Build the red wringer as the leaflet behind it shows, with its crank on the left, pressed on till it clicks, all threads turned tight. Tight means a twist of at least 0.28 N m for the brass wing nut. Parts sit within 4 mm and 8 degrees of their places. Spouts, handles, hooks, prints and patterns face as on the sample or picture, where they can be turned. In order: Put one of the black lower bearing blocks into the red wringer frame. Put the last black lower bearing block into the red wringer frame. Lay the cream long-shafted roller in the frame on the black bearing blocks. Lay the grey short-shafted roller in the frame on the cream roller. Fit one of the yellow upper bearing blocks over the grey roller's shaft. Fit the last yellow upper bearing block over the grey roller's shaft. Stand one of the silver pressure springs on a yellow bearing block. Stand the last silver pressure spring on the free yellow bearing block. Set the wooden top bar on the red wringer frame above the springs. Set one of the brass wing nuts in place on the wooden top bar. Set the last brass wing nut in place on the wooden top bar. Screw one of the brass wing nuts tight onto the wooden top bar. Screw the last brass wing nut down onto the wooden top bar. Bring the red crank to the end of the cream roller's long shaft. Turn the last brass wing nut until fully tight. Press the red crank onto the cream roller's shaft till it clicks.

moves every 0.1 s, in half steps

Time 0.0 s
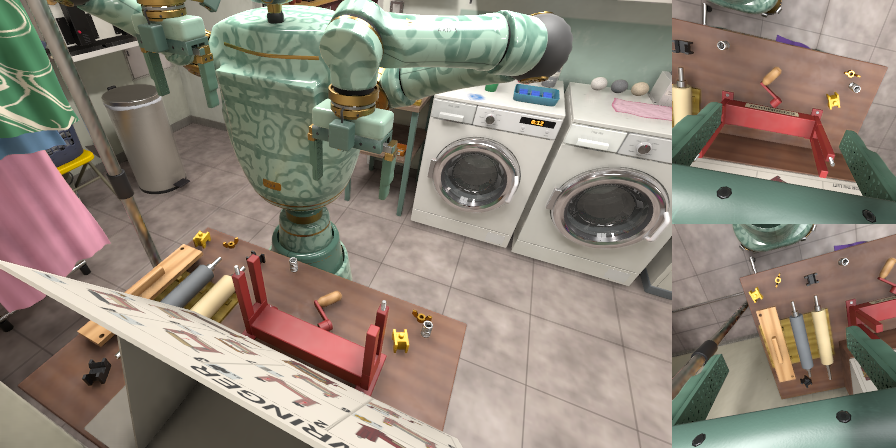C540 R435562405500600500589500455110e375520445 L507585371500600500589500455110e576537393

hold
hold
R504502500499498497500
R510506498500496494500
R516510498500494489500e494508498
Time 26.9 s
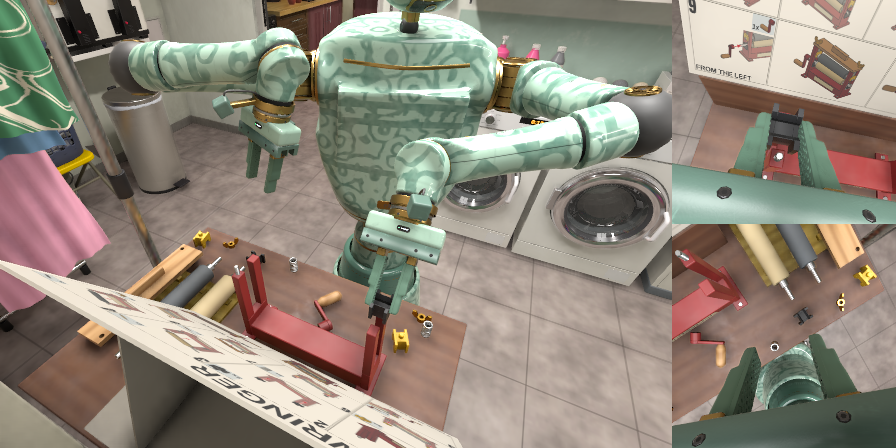C540 R466595387475596490429489570046e411552415 L517608327469570436410500543026e605554366

R505546504500532506500e510498480 L498532504
R504566506500546511500e519496469 L498532504
R505580509498554514500e528510458 L499538502e501512498
R504588510495560517500e534522449 L500552500e494536498
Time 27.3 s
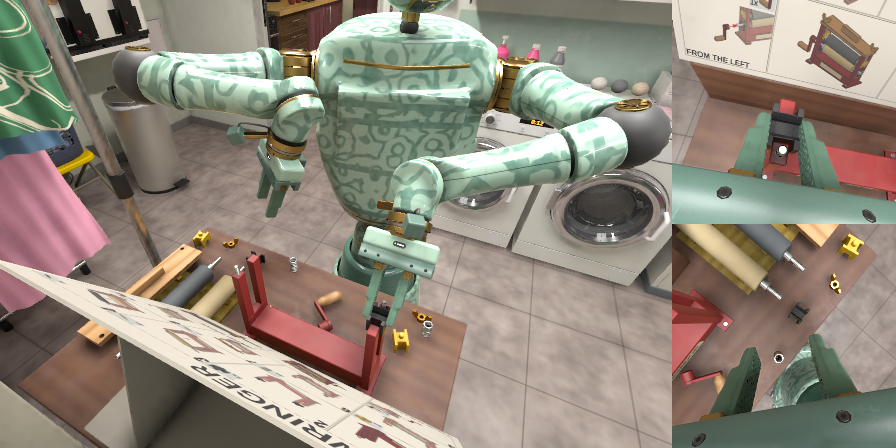C540 R467611389464593501462484591046e416553408 L517617328469570435410500543026e604558365

R504590510493562521500e539526447 L500570500
R502590512491562522500 L499586502
R500588511488560523500 L499588502
R497586512487556525500 L500578504
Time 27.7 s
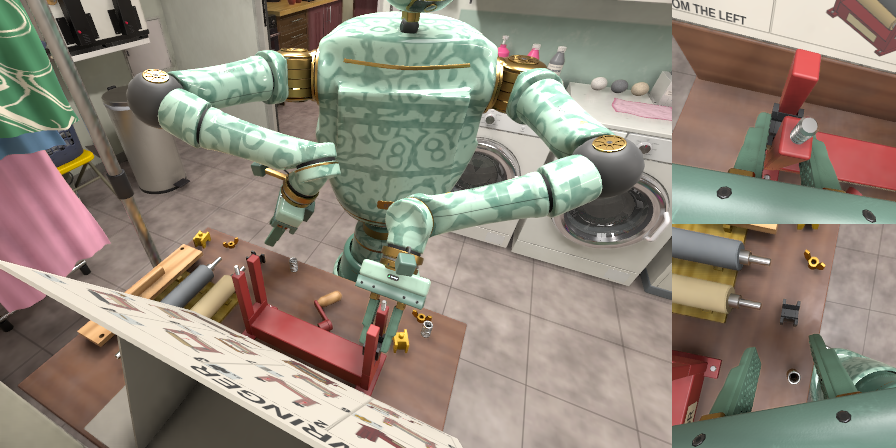C540 R467632391451586515510489599046e425559397 L517635328469570435410500543026e602571365

R493576512488550523500e531550472 L501556503
R491560511490540520500 L502532501
R489542511492526514500 L501514503
R491524507494516508500 L502504501
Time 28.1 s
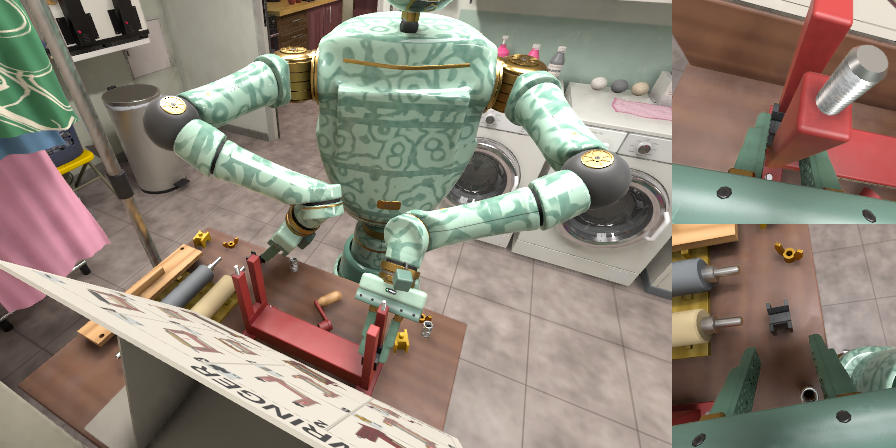C540 R465643393445580523535498593046e431568392 L517642328469570435410500543026e602576366

R496508505496508505500
R499502502
hold
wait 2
L502500501500500500512
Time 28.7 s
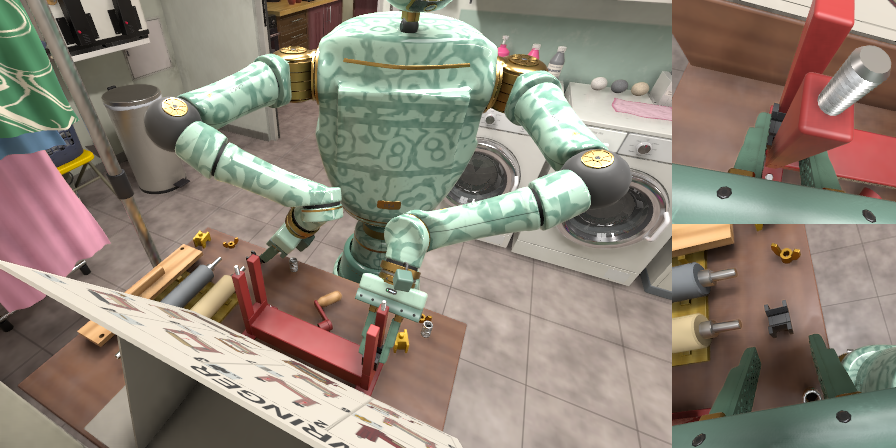C540 R464645393444579524539500592046e432568392 L517642328469570435410500543026e602577366

hold
hold
hold
R495504502 L500492504504498500500
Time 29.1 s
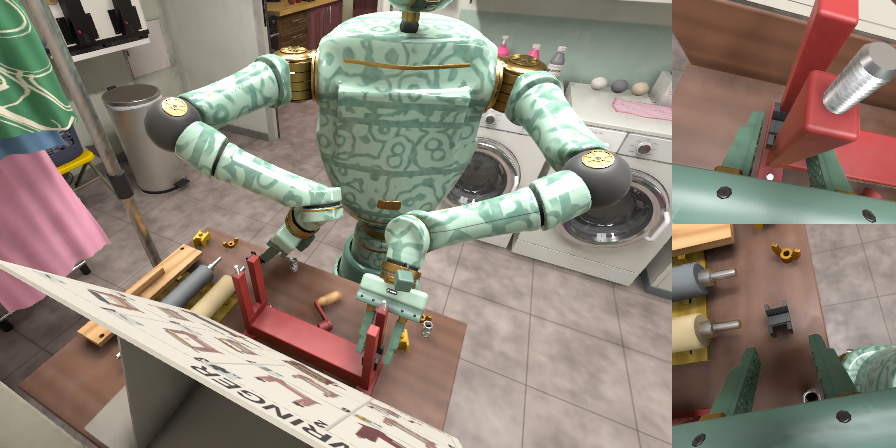C540 R464645393444579524539500592046e432568392 L517642328469570435410500543038e602577366

R486514503500498500500 L504478512512494498500
R474530506 L509470530520490498500
R464546513 L517468557530486495500
R465548516 L533472572536480491500
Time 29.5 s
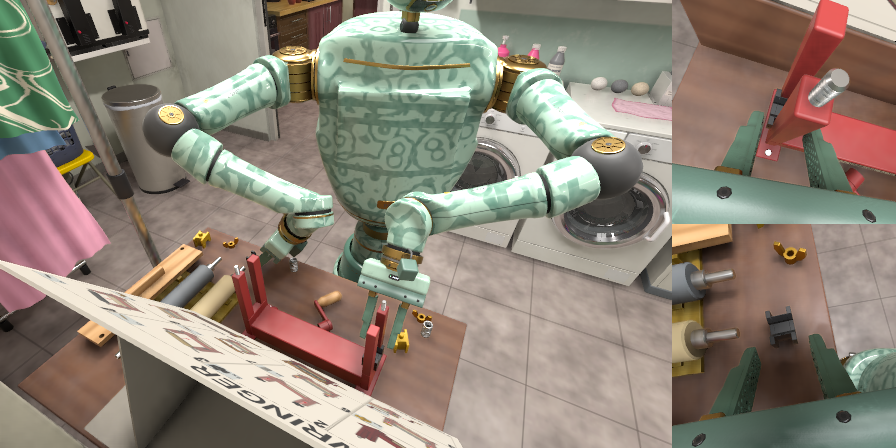C540 R460650394444579523538500592046e428573395 L519638332473577442408496538038e603570365

R476534512498498499500 L551478580541478489500
R487518505 L567480569534482490500
L578472546520488493500
L571472527510494498500
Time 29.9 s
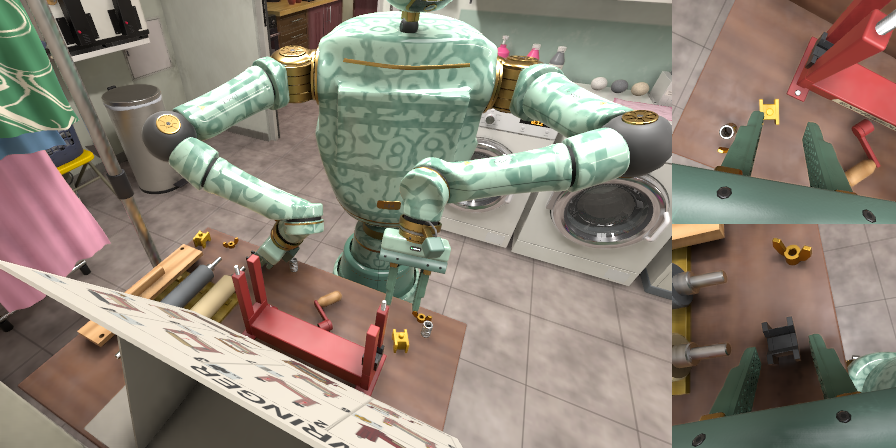C540 R455656396444580522537500593046e425577398 L533631348486591462403495523038e611561366

L550478516
R499500502 L527488509
L510496502501500498500
L502500501
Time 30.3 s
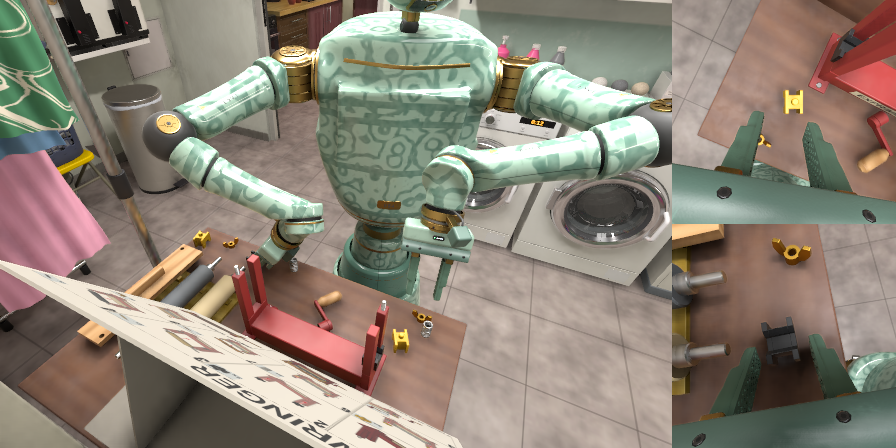C540 R455656396444580522537500593046e425577399 L540628350487592463403495522038e618558368

hold
hold
R502498501500500500460
R500498500500500500460
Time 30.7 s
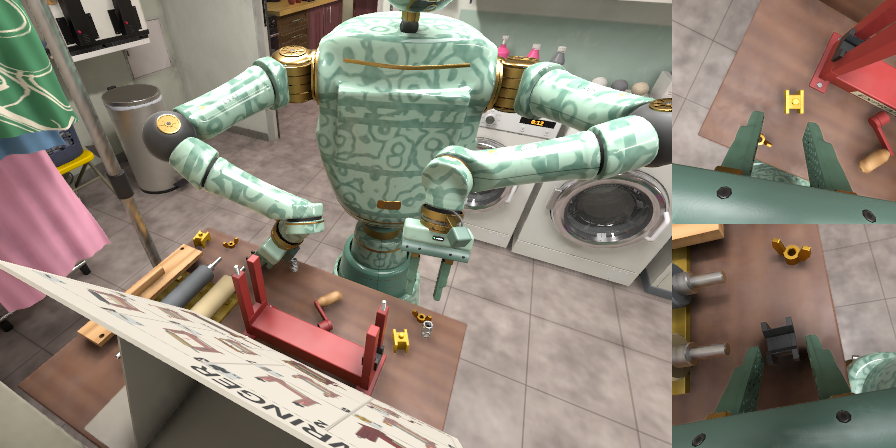C540 R455656396444580522537500593027e425577398 L540628350487592463403495522038e617558368

R500500500500500500460
hold
R500492500
R499478497
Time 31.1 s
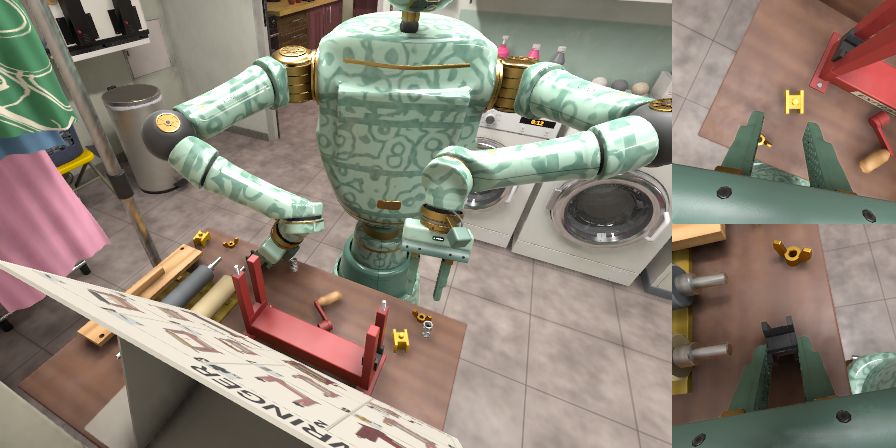C540 R455655396444580522537500593026e425576398 L540628350487592463403495522038e617558368

R499454487500488496500e485474509
R497430471501468487500e474462522
R495414455500450485500e465454531
R495404444500438485500e465454537
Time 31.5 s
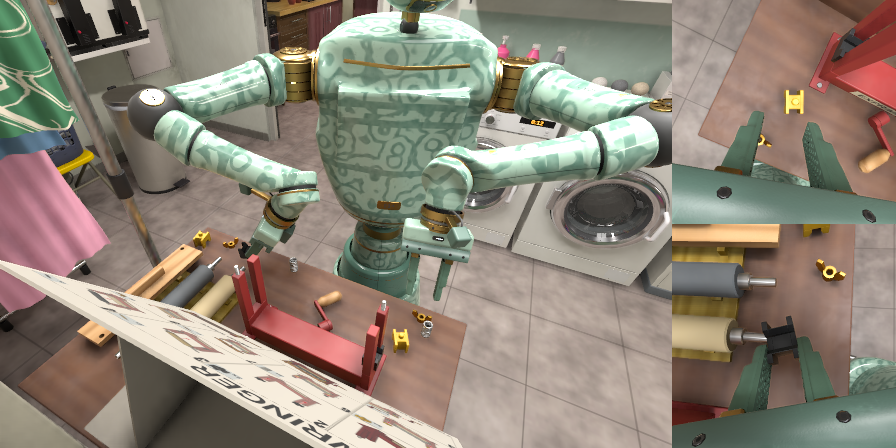C540 R454639388448585507510498599026e419568403 L540628350487592463403495522038e617558368

R498402436499432487500e465464542
R498402432498430490500
R500404428495430496500
R503406425494430500500
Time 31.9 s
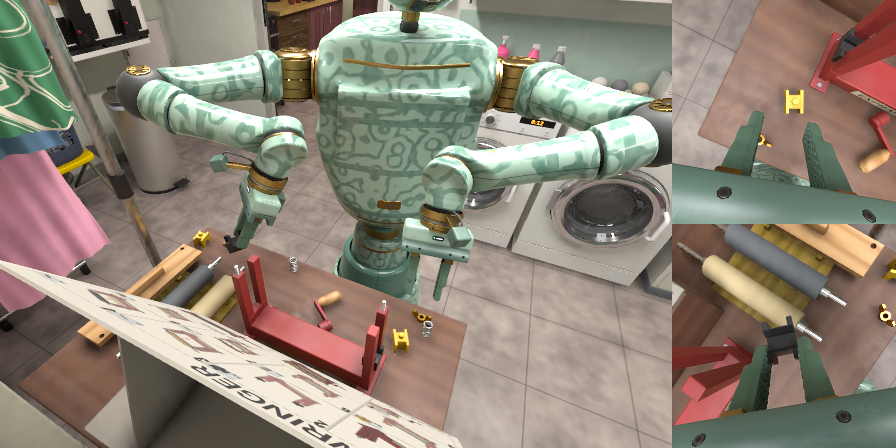C540 R454618373457588480458500591026e412562412 L540628350487592463403495522038e617558368

R509408426492432503500
R514416430491436507500
R519432439491446507500
R524458452491460505500
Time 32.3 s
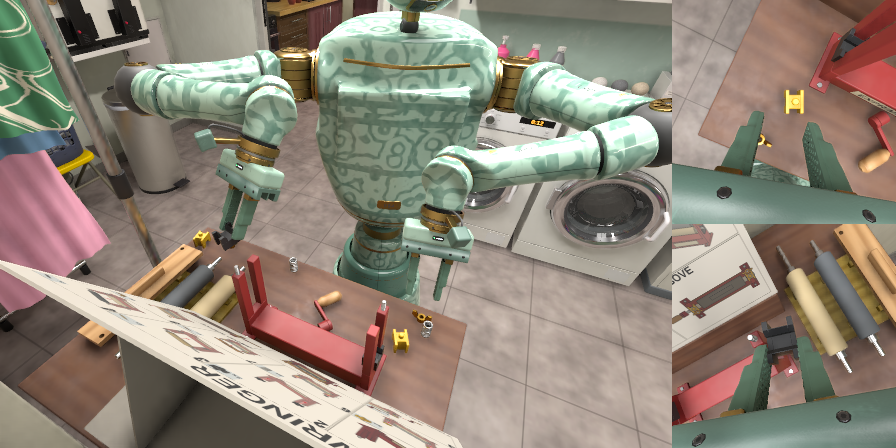C540 R457602360466585460426502567026e411561414 L540628350487592463403495522038e617558368

R530488469493466506500
R530516486492470508500
R525530497493474506500
R514530502494482504500
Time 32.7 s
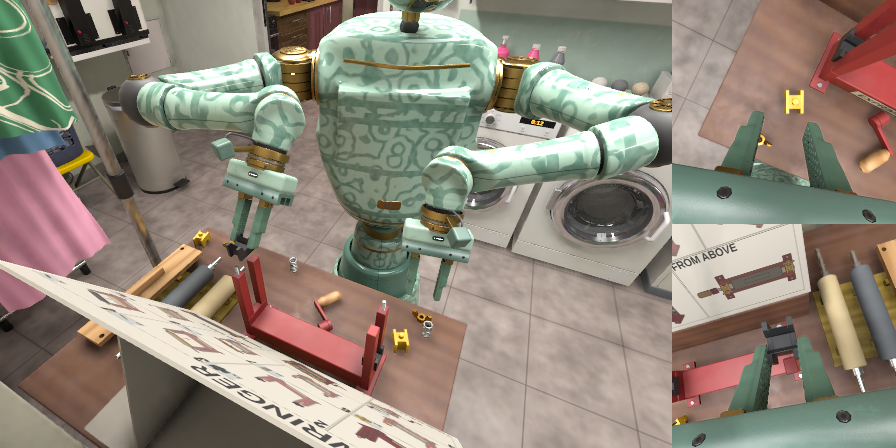C540 R464605356473581448412500547026e412566413 L540628350487592463403495522038e617558368

R506522502497490503500
hold
R502500501500498500500
hold
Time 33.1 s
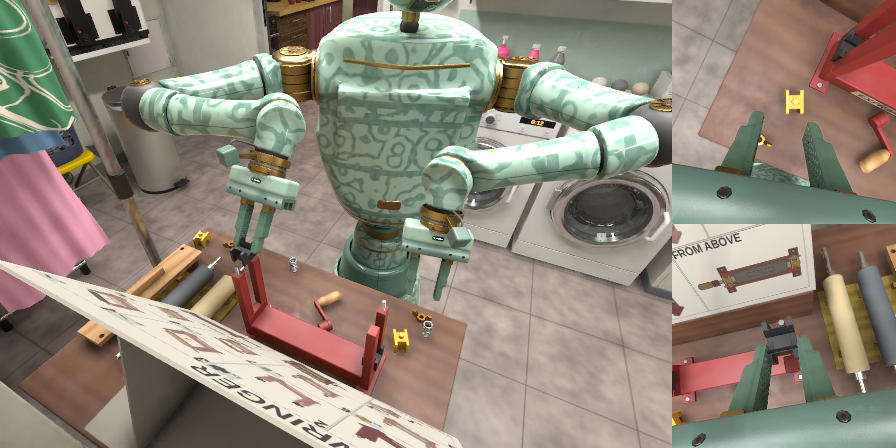C540 R464607356474580446410500543026e411568413 L540628350487592463403495522038e617558368

hold
hold
R497512501
R497526501500502500500
R497530501
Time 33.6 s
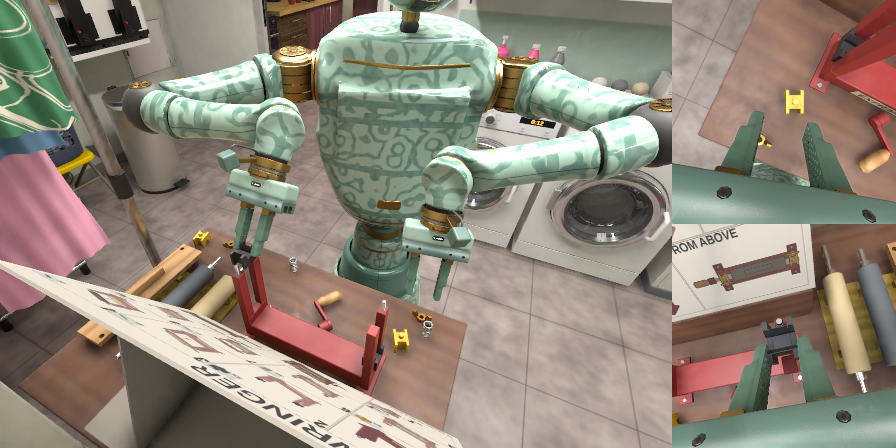C540 R464610356474580446410500544026e411570414 L540628350487592463403495522038e617558368

R500528500
R500540500499500502500
R499554502
R499570502500500500500
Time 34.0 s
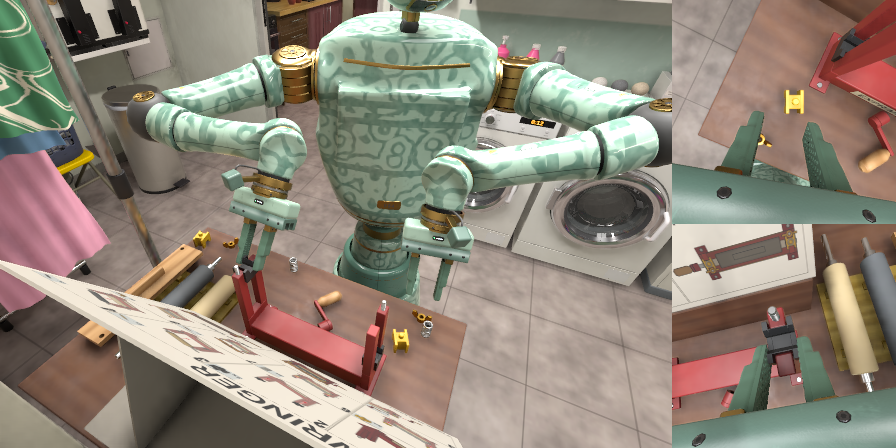C540 R463619356473580446410499544026e412575414 L540628350487592463403495522038e617558368

R501582503
R501584503
R501574503
R501552503
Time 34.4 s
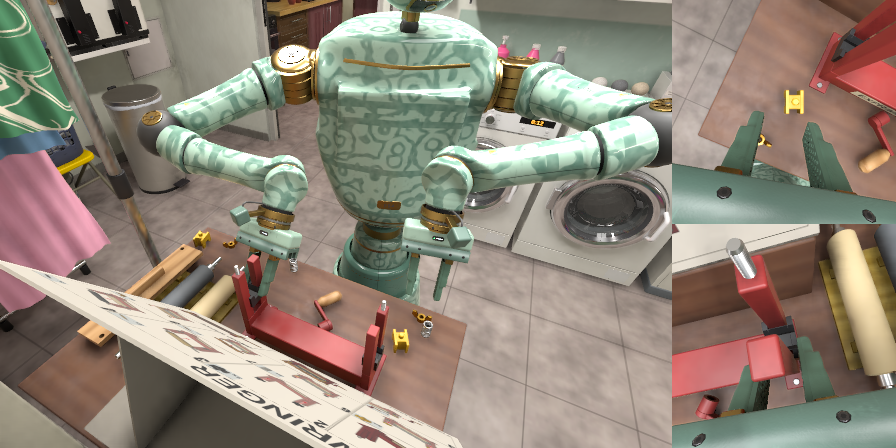C540 R463637356473580446410499544026e413584415 L540628350487592463403495522038e617558368

R499532502
R498514504
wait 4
L499498502
hold
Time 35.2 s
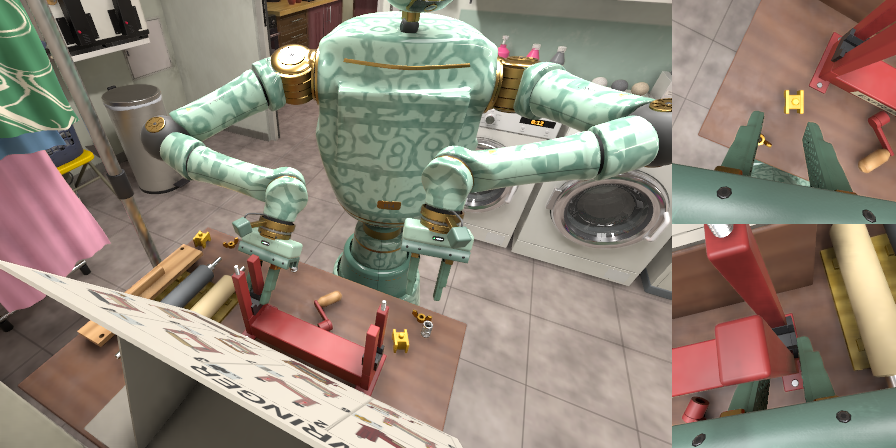C540 R463642356473580446410499544026e413586416 L540628350487592463403495522038e617558368

L501496503
L501498503
hold
hold
R499498502502502501512
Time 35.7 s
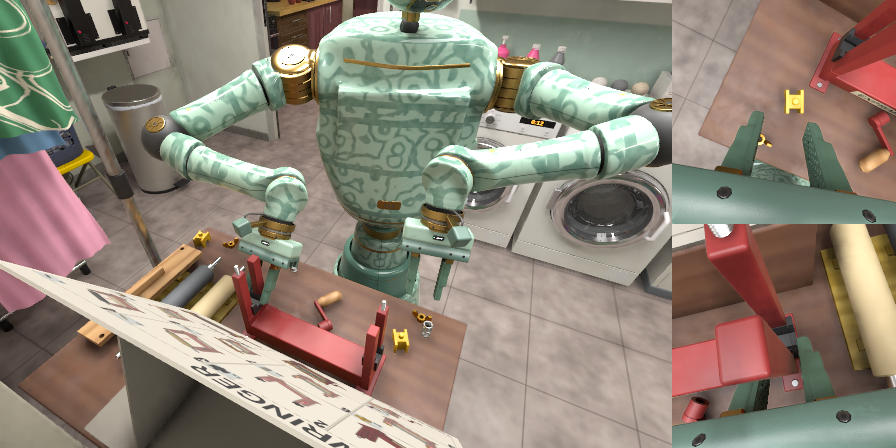C540 R463642356473580446410499544026e413586416 L540628350487592463403495522038e617558368

hold
hold
hold
R501490503
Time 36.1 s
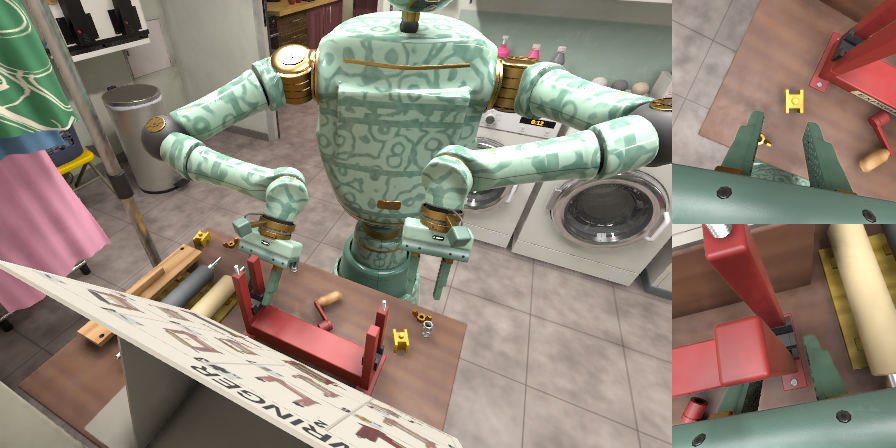C540 R463642356472580447410499545038e413586415 L540628350487592463403495522038e617558368

R502476505
R503448508
R505416509
R502394505503500497500
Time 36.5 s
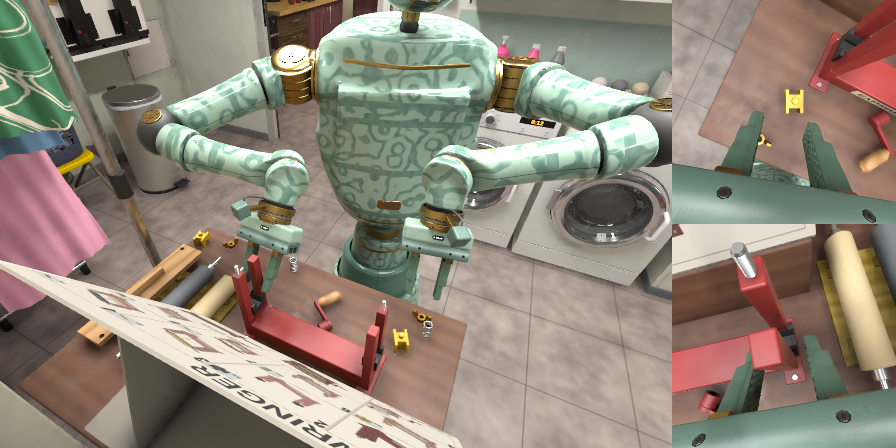C540 R464630357473580446410499545038e412581415 L540628350487592463403495522038e617558368

R496382498513500495500
R485388489521500491500
R474402480524500490500
R459432474522500490516
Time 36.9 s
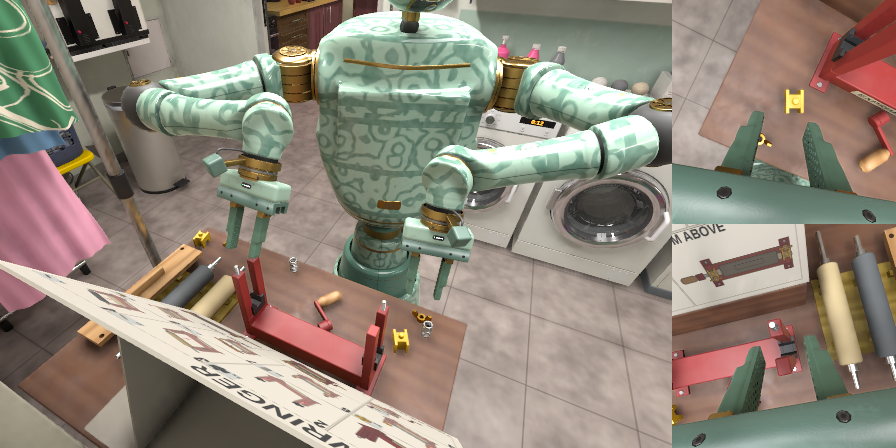C540 R462609356477586455410499544038e411567415 L540628350487592463403495522038e617558368

R445462475520500489500
R434496481519500491500
R424528490521500491500
R424562501524500488500
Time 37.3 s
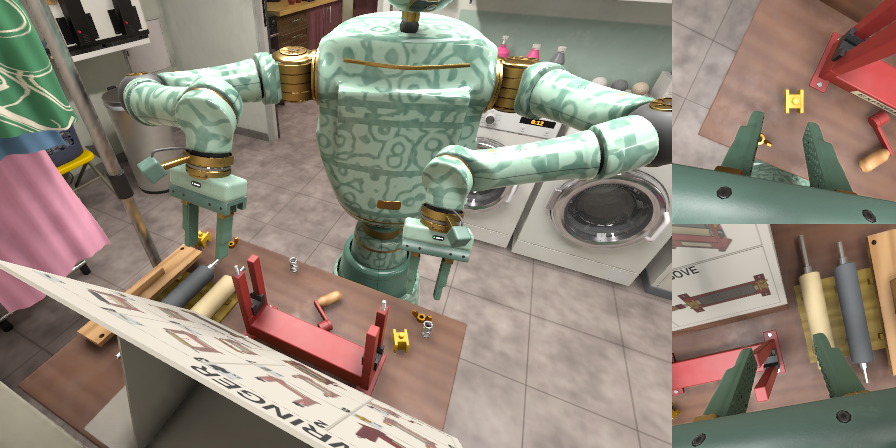C540 R447605351485595472410499544054e408567420 L540628350487592463403495522038e617558368

R431588510525498487500
R446600516525498487500
R467600517524500488500
R482582512521500491500
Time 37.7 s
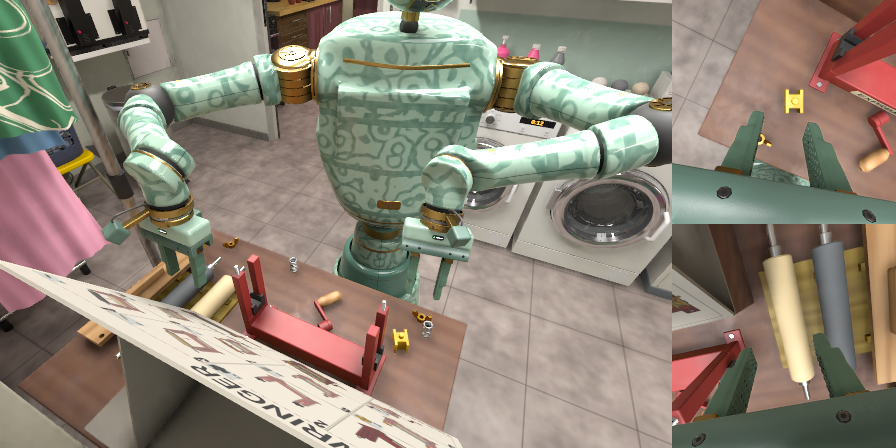C540 R435626354496600491410500543054e406574424 L540628350487592463403495522038e617558368

R493552506513498495500
R500528504506500496500
hold
hold
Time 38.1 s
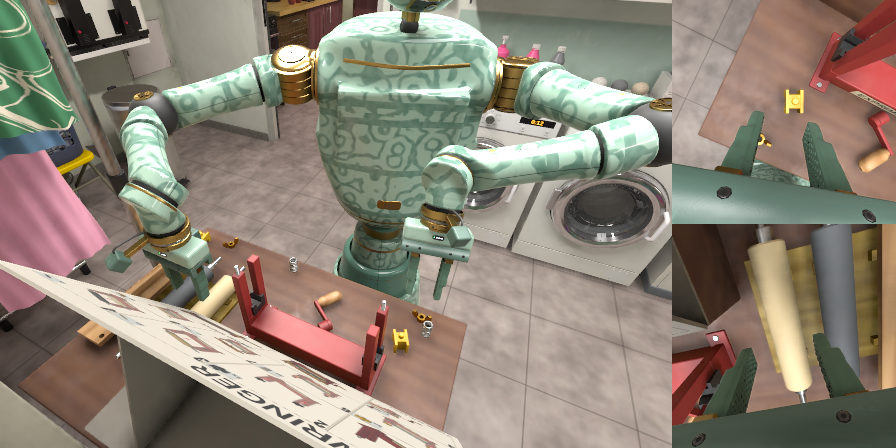C540 R434634354500600498410500543054e407577423 L540628350487592463403495522038e617558368

R500498500
hold
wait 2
R499510502
R500524500
